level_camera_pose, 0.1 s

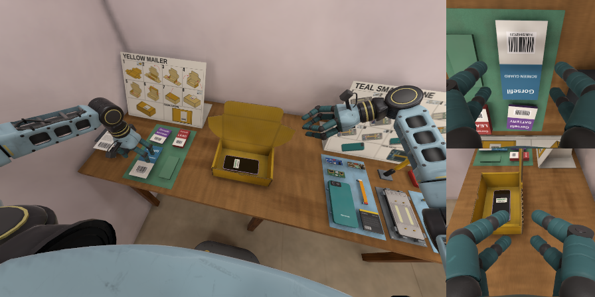R 288 408 380, -80 58 18, 22 0 97, 25, tips 18 -21 131, 19 21 131, -19 21 131, -19 -20 131. L -336 545 354, 0 100 0, -97 0 23, 79, tips 19 48 131, 19 -47 131, -19 -48 131, -19 47 131. Base. Head 12 55. Camera 628, 0 82 57, 100 0 0
R572602345420558518522500597025t500500500i500500500m500500500r500500500 L416636338500600500403500523079t500500500i500500500m500500500r500500500 B500500500 E500500

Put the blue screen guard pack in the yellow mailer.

R572602345420558518522500597026 L416638340500600500403500523087t500508500i500492500m500493500r500508500
